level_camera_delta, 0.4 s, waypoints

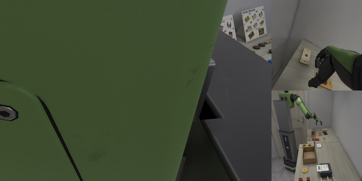R -377 551 537, 2 100 4, -36 -3 93, 79, tips 15 -1 124, 21 93 126, 4 94 125, -12 95 122. Base. Camera 686, -1 62 78, 100 2 0

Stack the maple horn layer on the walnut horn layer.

R464500541502555502501t500500500i500500500m500500500r500500500 B500500500
